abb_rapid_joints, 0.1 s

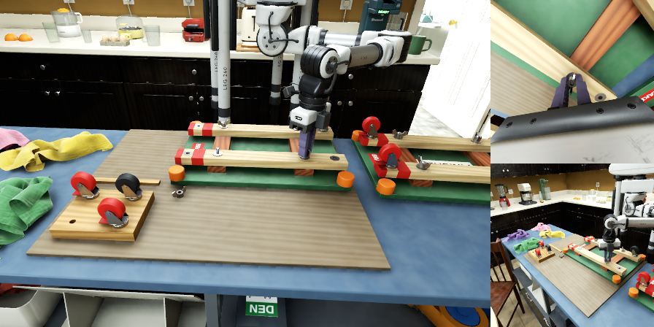R joints -60 90 88 126 89 91 78, 630 -24 888, 1 -1 -100, -58 81 -1, 15. Torso joints 618. Base. Camera 1240 -328 1263, -82 19 -54, 22 98 2
MoveAbsJ [-59.9,90.3,88.1,125.9,88.6,90.6,78.4], vmax, fine, tool0;
g_MoveTo 14.8;
Set_torso [617.9];
Set_base [0.0,0.0,0.0];

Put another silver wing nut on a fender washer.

MoveAbsJ [-59.9,90.3,88.2,126.3,89.2,90.3,80.6], vmax, fine, tool0;
g_MoveTo 39.8;
Set_base [-0.1,0.0,0.0];
